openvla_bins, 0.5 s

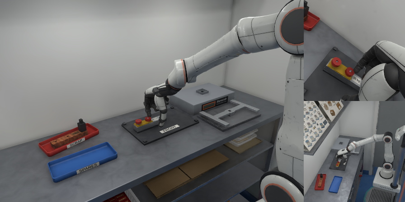R 13 75 980, -3 88 47, -57 -40 72, 42, tips 21 24 177, 20 111 178, 9 62 106, -14 57 94, -30 55 84. Base. Camera 531, -3 -92 -40

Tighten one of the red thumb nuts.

118 124 137 124 98 110 58 128 135 127 128 130 128 129 128 125 128 128 125 129 129 126 128 128 128
